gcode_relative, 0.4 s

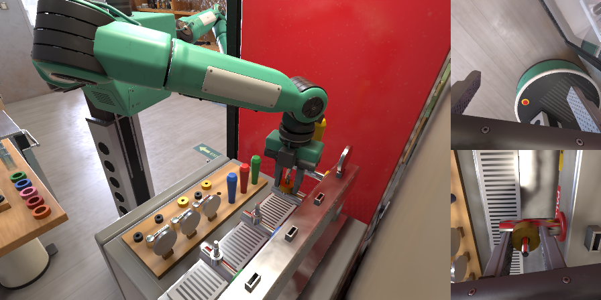R 699 -192 1047, 0 -1 -100, 100 -9 0, 33. L 245 481 832, 1 -1 -100, 48 -88 1, 110. Base. Camera 780 -648 1431, -39 74 -55, 88 47 -1

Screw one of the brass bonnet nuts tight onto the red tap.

T1 G91 G1 X0.0 Y0.3 Z0.0 A0.0 B0.0 C1.0 S44.1
